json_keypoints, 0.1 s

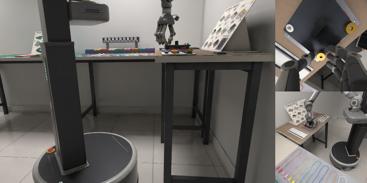R 602 1 915, 0 0 -100, -100 -4 0, 38, tips 0 -32 176, 30 29 178, 0 30 178, -30 29 178. Base. Camera -254 -997 909, 51 82 -26, 85 -53 -2
{"arm": {"points": [602.3, 0.6, 1035.1, 631.3, 2.0, 915.1, 573.1, -0.5, 915.1], "thumb": [0.0, -31.8, 175.7], "index": [30.3, 29.4, 178.1], "middle": [0.0, 29.8, 178.1], "ring": [-30.3, 28.8, 177.9]}, "base": [0.0, 0.0, 0.000]}

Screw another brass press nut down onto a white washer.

{"arm": {"points": [602.2, 0.6, 1035.0, 629.7, 1.9, 915.0, 574.4, -0.3, 915.0], "thumb": [0.0, -28.8, 175.7], "index": [30.3, 25.9, 178.1], "middle": [0.0, 26.3, 178.1], "ring": [-30.3, 25.9, 178.0]}, "base": [0.2, 0.0, 0.000]}
